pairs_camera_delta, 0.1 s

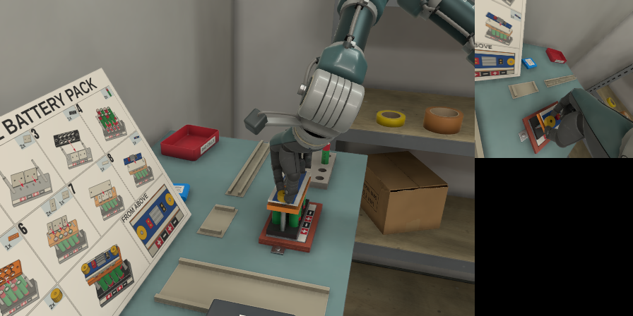R 80 55 828, -1 90 44, -29 -43 86, 11, tips 15 28 124, 15 64 126, 6 43 74, -10 40 66, -21 39 59. Base. Camera 517, 0 -90 -44

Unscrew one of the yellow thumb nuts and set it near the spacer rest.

position x=+0 y=+0 z=+1 rotation rx=+0.0 ry=-5.4 rz=-2.7 grip=-2 thumb thumb_x=+0 thumb_y=+1 thumb_z=+0 index index_x=+0 index_y=-1 index_z=+0 middle middle_x=+0 middle_y=+0 middle_z=+0 little little_x=-1 little_y=+0 little_z=+0 | base forward=+0 left=+0 turn_left=+0.0
